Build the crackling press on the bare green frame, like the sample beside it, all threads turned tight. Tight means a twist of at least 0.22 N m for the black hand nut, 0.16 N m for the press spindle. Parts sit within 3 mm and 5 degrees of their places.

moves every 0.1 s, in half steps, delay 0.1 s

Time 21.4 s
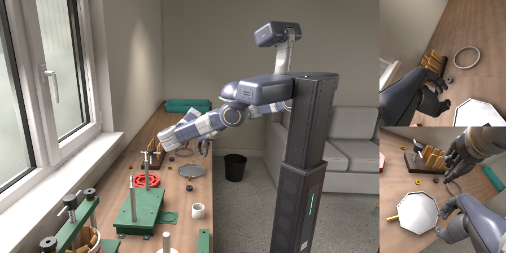C518 R521651586501600500444500583022t515528624i524566625m506565626r490540566l479539560e598592615 L496646609500600500557500418021t515471624i524435626m506435625r490460566l479461559e482598513

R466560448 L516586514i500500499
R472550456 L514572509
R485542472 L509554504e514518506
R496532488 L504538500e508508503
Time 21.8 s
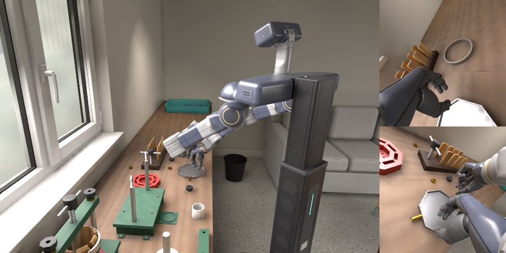C518 R513664575501600500444500583022t515528624i524566625m506565626r490540566l479539560e588599604 L499664612500600500557500418022t515472624i524435625m506435626r490460566l479461559e487606515

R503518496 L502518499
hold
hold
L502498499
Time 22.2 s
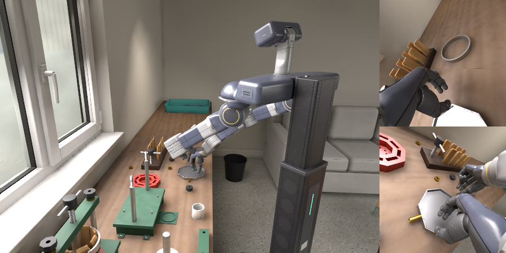C518 R513668575500600500444500583022t515528624i524566625m506565626r490540566l479539560e587601602 L499668612500600500557500418022t515472624i524434625m506435626r490460566l479461559e489607515

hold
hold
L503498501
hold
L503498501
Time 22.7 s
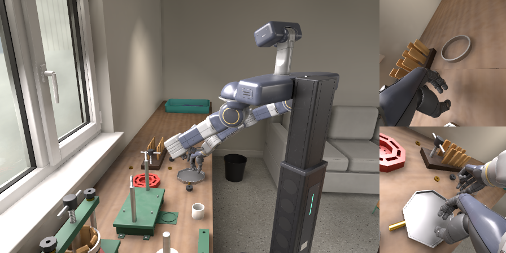C518 R513668575500600500444500583022t515528624i524566625m506565626r490540566l479539560e587601602 L499668612500600500557500418022t515472624i524434625m506435626r490460566l479461559e489607515

hold
hold
R519494490500498500500 L500490479
R533490476501496502500 L498482458500496500500
R524488456501494502500e495500496 L499476442500494500500
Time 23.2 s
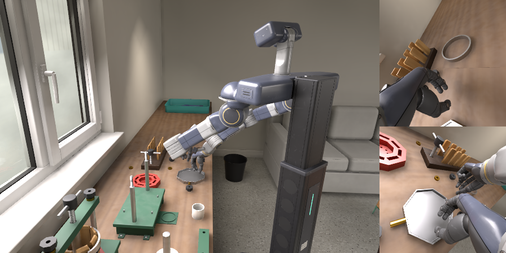C518 R516667573500600500443500582022t515528624i524566625m506565626r490540566l479539560e588601603 L498666609500600500557500418022t515472624i524434625m506435626r490460566l479461559e488607513

R508486442500494500500e476496481 L499476437500494500500
R489488445500494500500 L497490447
R479494457 L497508465500496500500
R484508479500498500500 L501522484
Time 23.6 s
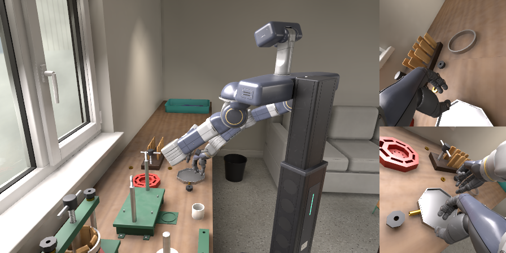C518 R515665561500600500439499579022t515528624i524566625m506565626r490540566l479539560e583601597 L497664596500600501561500421022t515472624i524434625m506435626r490460566l479461559e487610500

R495520494 L503528496e504504500
R502516499 L503518501
L502504499
L504500498
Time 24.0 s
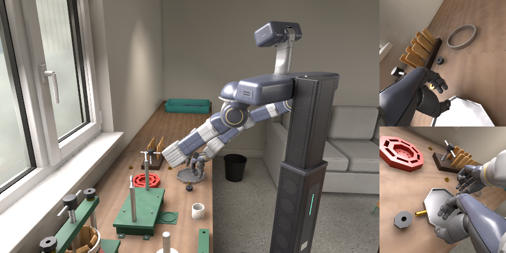C518 R514668560500600500439500579022t515528624i524566625m506565626r490540566l479539560e582602596 L497668596500600500561500421022t515472624i524434625m506435626r490460566l479461559e488610500

hold
R503500501 L502502499
R503512501 L502520499
R503526501 L504538498
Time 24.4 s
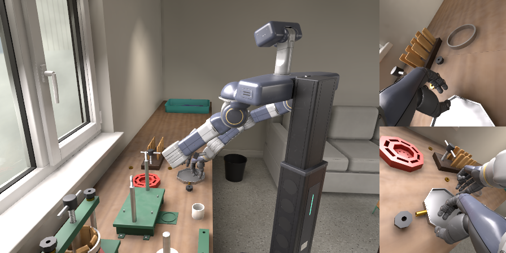C518 R514668560500600500439499579022t515528624i524566625m506565626r490540566l479539560e582602596 L497669596500600501561500421022t515472624i524434625m506435626r490460566l479461559e488611500

R504530498 L504538498
R504530498 L502530499
R502526499e497504495 L503516501
R503518501500500500500
